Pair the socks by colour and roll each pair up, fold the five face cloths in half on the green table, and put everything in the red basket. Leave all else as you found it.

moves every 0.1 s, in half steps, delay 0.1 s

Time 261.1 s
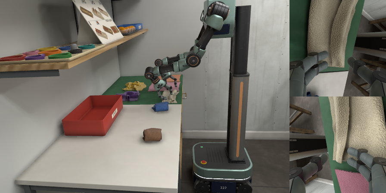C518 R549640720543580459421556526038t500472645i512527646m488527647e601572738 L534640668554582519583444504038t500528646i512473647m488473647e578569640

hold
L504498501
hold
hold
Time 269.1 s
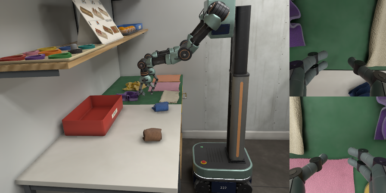C518 R505636732504599490401506516040t500471645i512528646m488528647e581559737 L496636678507599508598495483039t500529646i512472647m488472647e566558650

B498494500
B494484500
B490472499
B487461499
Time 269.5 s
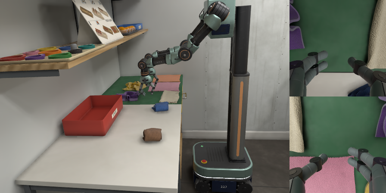C518 R506636733504599490401506516040t500471645i512528646m488528647e582559739 L497636679507599508598494483039t500529646i512472647m488472647e568558652

B483451498
B480443498
B479440498
B478438499
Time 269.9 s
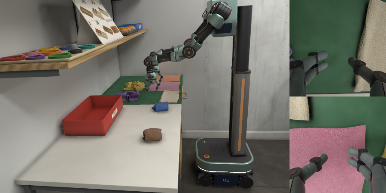C518 R518636757504599490402506517040t500471645i512528646m488528647e592559758 L509636703507599508598495483039t500529646i512472647m488472647e577559671

B478437499
B479440499
B480443498
B483451498
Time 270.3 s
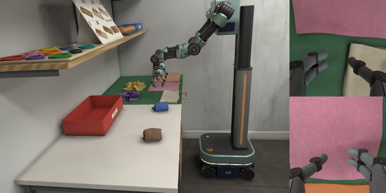C518 R531636781504599490402506517040t500471645i512528646m488528647e606559782 L522636727507599508598495483039t500529646i512472647m488472647e590558695

B486459499
B490470500
B493482500
B497493499
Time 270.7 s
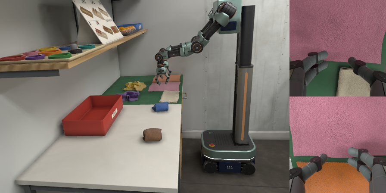C518 R540636797504599489402505517040t500471645i512528646m488528647e615559799 L530636743507600507598495482039t500529646i512472647m488472647e599558712

hold
hold
hold
hold
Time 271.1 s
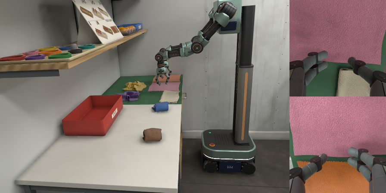C518 R540636797504599490402506517040t500471645i512528646m488528647e616559801 L530636742507599508598495482039t500529646i512472647m488472647e600558714

R506498503 L506498503
R506508499502500502500 L506506499500500502500
R507518495504500503500 L507518495499500504500
R512532492505500505500 L509534494497500508500
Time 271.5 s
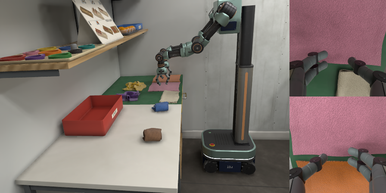C518 R541637797503599490402505517040t500471645i512528646m488528647e616559801 L531637743506600508598495482039t500529646i512472647m488472647e601559714

R512540492507500507500 L512542492496500509500
R511534494505500505500 L511532496497500508500
R509520497503502505500 L509520497
R504508501 L504506501
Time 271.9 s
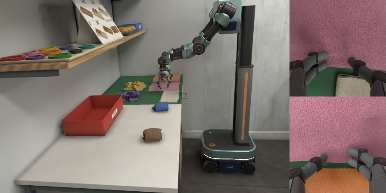C518 R542645796500600494402501518040t500471645i512528646m488528647e618561799 L532645742501600505598500482039t500529646i512472647m488472647e603561714

L502500498500500502500
hold
hold
hold
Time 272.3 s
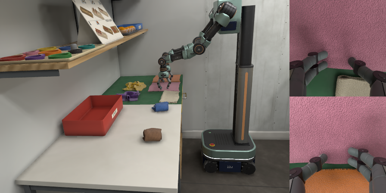C518 R542646796499600495402500518040t500471645i512528646m488528647e619561799 L533646742500600505598500482039t500529646i512472647m488472647e604561714

hold
R504496499
hold
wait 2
R502502500 L502502500
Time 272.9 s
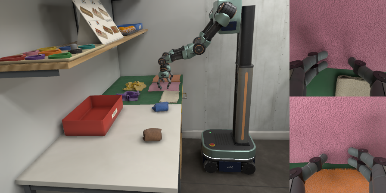C518 R543646796499600495402500518040t500471645i512528646m488528647e619562798 L533646742500600505598500482039t500529646i512472647m488472647e604561714

R502508500 L502508500
R502512500 L502512500
R504514499 L502514498
R502512498 L502514498
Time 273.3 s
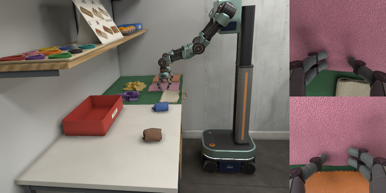C518 R543648796499600494402500518040t500471645i512528646m488528647e618561799 L532648742500600505598500482039t500529646i512473647m488472647e603560714

R504510499 L504512499m500499500
L506510499i500498499
R504506499 L504506499
Rt500500501m500501501
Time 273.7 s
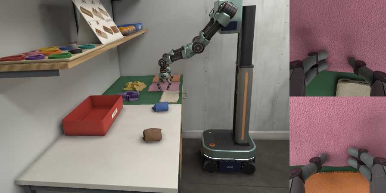C518 R542648796498600495402499519040t500471645i512528646m488527646e617560799 L532648742500600505598501482039t500529645i512473646m488473646e601559714

Lm500499501
Rm500502501 Lm500498501
hold
Ri500501501 Li500499501
Rt500506500i500496501m500496501 Lt500495500i500503501m500504501
Ri500495500 Li500504501
Ri500494500 Li500505500
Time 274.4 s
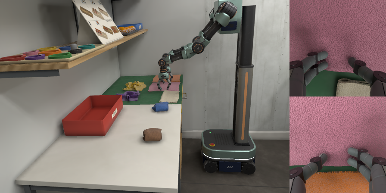C518 R542648796498600495402499518039t500471646i512528647m488527646e617560799 L532648742500600505598501482039t500529646i512472646m488473646e601559714

Rt500500499i500494500m500494500 Lt500500499i500506500m500506500
R506506499i500494500 Li500506500
Ri500494499m500494499 Li500506500m500506500
Ri500493500m500494500 L509506497i500506499m500501499
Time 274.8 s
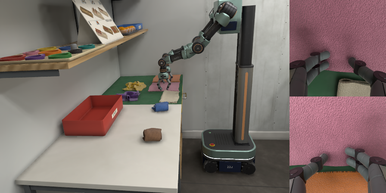C518 R542648796498600495402499519034t500472646i512522647m488524647e617560799 L532648742499600505598501482036t500530645i512477647m488476647e601559714

Ri500493499m500499500 Lt500500501i500507499
Li500507499
Ri500494499 Lt500501500m500499500
Ri500494500 Lt500501500i500506500
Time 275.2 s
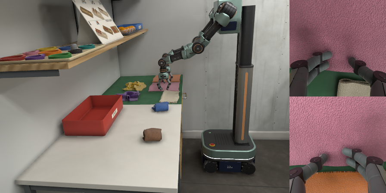C518 R542648796498600495402499519032t500472645i512517647m488524647e618560799 L532648742499600505598501482034t500529646i512481647m488475646e602559714

Rm500499500 Li500506500
Ri500495500 L509506497i500507499
R508508499i500494499 Lt500490498i500509497m500506499
Ri500494499m500499500 L511508498t500480494i500516493m500514496
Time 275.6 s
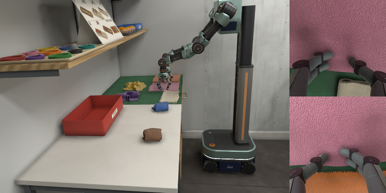C518 R542648796498600495402499519029t500472645i512512647m488525647e618560799 L532648742499600505598501482033t500530645i512482648m488476646e602559714

R508506499i500494499 Lt500472489i500523489m500520493
Ri500494500 Lt500477490i500520491m500519494
Ri500494500 L504502499t500486495i500514495m500513497
Rt500500501i500494499 L502502498i500514495
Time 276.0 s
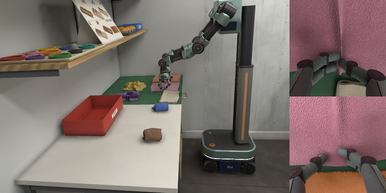C518 R542648796498600495402499519027t500472645i512508648m488524646e617560799 L533649742500600505598501482000t500509639i512496642m488493641e602559714

R511506498t500501500i500497499 L504504499t500488496m500508498
Rt500511497i500490495m500492498 Lt500487494i500515494m500508497
Rt500521493i500482491m500484495 Lt500486494i500516494m500509497
Rt500527489i500479488m500478492 Li500516493
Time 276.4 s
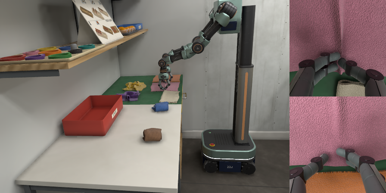C518 R542648796498600495402499519019t500476644i512502646m488523646e617560799 L532649742500600505598501482000t500509641i512497644m488494642e601559714

Ri500484492m500481494 Lt500485493i500516493m500509496
R504504501t500513495i500488495m500486496 Li500517492m500510496
Lt500484492
R502504500t500511496m500491497
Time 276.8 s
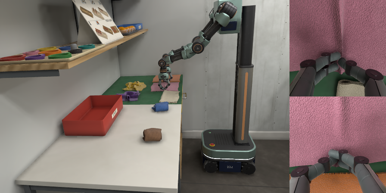C518 R543649795499600494402500518000t500491640i512491641m488508642e617560799 L532649742500600505598501482000t500509641i512497644m488495643e601559714

Rt500513495m500490497
Rt500513494m500490496 Lt500483492i500517492m500510495
Ri500491494
Rt500514493m500489495
Lt500483491i500518491m500511495
R502506500
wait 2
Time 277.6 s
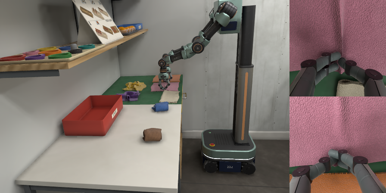C518 R543649795499600495402500518000t500492641i512491642m488507643e617560799 L532649742500600505598501482000t500509642i512498645m488495643e601559714

hold
R504500501498500498500 L506502499501500496500
R506492501 L509494497501500494500
R508478501495498493500 L513480496502500490500
R516462501494498491500 L519464495504500489500
